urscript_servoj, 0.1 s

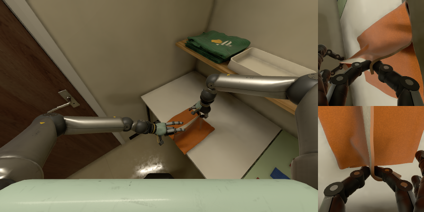R joints 88 41 -114 92 -67 -10 105, 548 -290 888, 8 -12 -99, 81 59 -1, 0, tips 0 -9 145, 23 78 145, 0 8 147, -23 78 145. L joints 56 35 -103 102 -9 -1 53, 425 -98 879, 9 -85 -52, -9 51 -86, 0, tips 0 11 145, 23 -78 145, 0 -5 147, -23 -78 145. Torso joints 825. Base. Head 0 53. Camera 130 -1 1544, 60 0 -80, 0 -100 0
servoj([1.5407, 0.7143, -1.9901, 1.6111, -1.1778, -0.1795, 1.8403]) # right
rq_move(255) # right
set_thumb([0.000, -0.009, 0.145]) # right
set_index([0.023, 0.078, 0.145]) # right
set_middle([0.000, 0.008, 0.147]) # right
set_ring([-0.023, 0.078, 0.145]) # right
servoj([0.9851, 0.6078, -1.8030, 1.7845, -0.1582, -0.0235, 0.9196]) # left
rq_move(255) # left
set_thumb([0.000, 0.011, 0.145]) # left
set_index([0.023, -0.078, 0.145]) # left
set_middle([0.000, -0.005, 0.147]) # left
set_ring([-0.023, -0.078, 0.145]) # left
set_torso([0.825])
set_base([0.000, 0.000, 0.0000])
set_head([-0.0005, 0.9182])

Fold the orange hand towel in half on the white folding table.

servoj([1.5119, 0.6210, -1.9938, 1.4838, -1.1901, -0.1392, 1.8168]) # right
set_thumb([0.000, 0.025, 0.123]) # right
set_middle([0.000, -0.040, 0.108]) # right
servoj([0.9619, 0.6073, -1.8102, 1.7160, -0.1182, 0.0319, 0.8932]) # left
set_thumb([0.000, -0.023, 0.123]) # left
set_middle([0.000, 0.042, 0.107]) # left
set_base([0.000, 0.000, 0.0003])
set_head([-0.0031, 0.9182])
